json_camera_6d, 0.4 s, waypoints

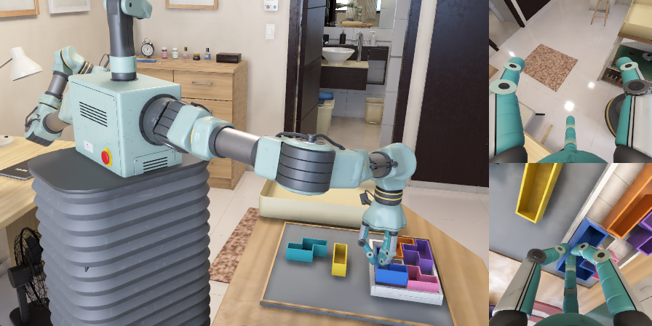R 310 223 1108, -4 94 34, 98 11 -19, 0, tips 0 -9 147, 6 4 146, -6 4 146. L -452 -265 1818, 77 46 44, 51 -5 -86, 142, tips 0 82 147, 71 -41 147, -71 -41 147. Base. Camera 655, 2 -94 -34
{"right": {"position": [0.310, 0.223, 1.108], "rotation": [0.216, -0.322, 0.922, 0.976, 0.108, -0.191], "gripper": 0.000, "thumb": [0.000, -0.009, 0.147], "index": [0.006, 0.004, 0.146], "middle": [-0.006, 0.004, 0.146]}, "left": {"position": [-0.452, -0.265, 1.818], "rotation": [0.368, -0.889, 0.273, 0.514, -0.050, -0.856], "gripper": 0.142, "thumb": [0.000, 0.082, 0.147], "index": [0.071, -0.041, 0.147], "middle": [-0.071, -0.041, 0.147]}, "base": [0.000, 0.000, 0.000]}

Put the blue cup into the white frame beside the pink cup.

{"right": {"position": [0.310, 0.235, 1.112], "rotation": [0.216, -0.323, 0.922, 0.976, 0.108, -0.191], "gripper": 0.006, "thumb": [0.000, 0.010, 0.136], "index": [-0.005, -0.010, 0.136], "middle": [0.005, -0.011, 0.136]}, "left": {"position": [-0.452, -0.265, 1.818], "rotation": [0.367, -0.889, 0.272, 0.514, -0.050, -0.857], "gripper": 0.142, "thumb": [0.000, 0.082, 0.147], "index": [0.071, -0.041, 0.147], "middle": [-0.071, -0.041, 0.147]}, "base": [0.000, 0.000, 0.000]}
